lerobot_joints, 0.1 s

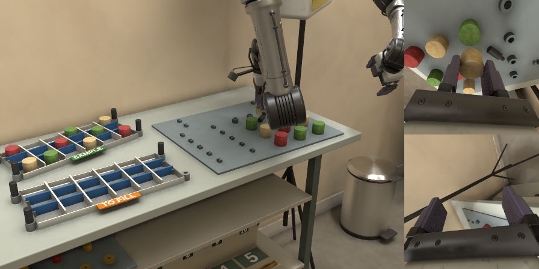R joints -62 34 -77 108 -75 -114 57, -250 -230 159, 37 -62 -69, -49 50 -71, 94. L joints -20 10 -65 126 -14 -107 85, 76 -8 99, 0 0 -100, 42 -91 0, 37. Torso joints 561. Base. Camera -371 1382 644, 39 -82 -42, -90 -43 0
{"right_j1.pos": -61.8, "right_j2.pos": 34.3, "right_j3.pos": -77.0, "right_j4.pos": 107.9, "right_j5.pos": -75.0, "right_j6.pos": -114.4, "right_j7.pos": 57.0, "right_grip.pos": 100, "left_j1.pos": -19.9, "left_j2.pos": 10.4, "left_j3.pos": -65.0, "left_j4.pos": 125.9, "left_j5.pos": -14.0, "left_j6.pos": -107.4, "left_j7.pos": 85.3, "left_grip.pos": 40, "t1.pos": 560.8, "forward.pos": 0.0, "left.pos": 0.0, "turn_left.pos": 0.0}

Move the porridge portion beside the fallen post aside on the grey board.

{"right_j1.pos": -61.7, "right_j2.pos": 34.2, "right_j3.pos": -77.0, "right_j4.pos": 107.9, "right_j5.pos": -75.0, "right_j6.pos": -114.4, "right_j7.pos": 57.0, "right_grip.pos": 100, "left_j1.pos": -24.1, "left_j2.pos": 11.5, "left_j3.pos": -59.1, "left_j4.pos": 128.8, "left_j5.pos": -15.7, "left_j6.pos": -105.8, "left_j7.pos": 92.6, "left_grip.pos": 36, "t1.pos": 560.9, "forward.pos": 0.0, "left.pos": 0.0, "turn_left.pos": 0.0}
